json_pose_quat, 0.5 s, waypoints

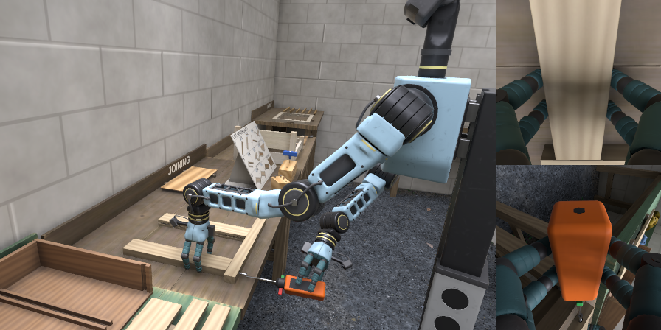R 230 232 790, 2 83 -56, -18 55 81, 34, tips 19 -24 129, 19 26 131, -19 26 130, -19 -24 130. L 540 318 798, 1 0 -100, 29 -96 0, 52, tips 19 32 130, 19 -36 131, -19 -35 131, -19 33 131. Base. Camera -29 952 1376, 52 -80 -31, -83 -55 4
{"right": {"position": [0.230, 0.232, 0.790], "rotation": [0.049, -0.075, 0.879, 0.467], "gripper": 0.034, "thumb": [0.019, -0.024, 0.129], "index": [0.019, 0.026, 0.131], "middle": [-0.019, 0.026, 0.130], "ring": [-0.019, -0.024, 0.130]}, "left": {"position": [0.540, 0.318, 0.798], "rotation": [0.001, -0.989, -0.147, -0.003], "gripper": 0.052, "thumb": [0.019, 0.032, 0.130], "index": [0.019, -0.036, 0.131], "middle": [-0.019, -0.035, 0.131], "ring": [-0.019, 0.033, 0.131]}, "base": [0.000, 0.000, 0.000]}

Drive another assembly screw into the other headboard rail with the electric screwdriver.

{"right": {"position": [0.228, 0.230, 0.792], "rotation": [0.052, -0.072, 0.878, 0.470], "gripper": 0.020, "thumb": [0.018, 0.014, 0.106], "index": [0.019, -0.029, 0.086], "middle": [-0.019, -0.029, 0.086], "ring": [-0.019, 0.028, 0.087]}, "left": {"position": [0.539, 0.318, 0.798], "rotation": [0.000, -0.989, -0.151, -0.001], "gripper": 0.037, "thumb": [0.019, -0.010, 0.109], "index": [0.019, 0.025, 0.089], "middle": [-0.019, 0.025, 0.091], "ring": [-0.019, -0.026, 0.090]}}
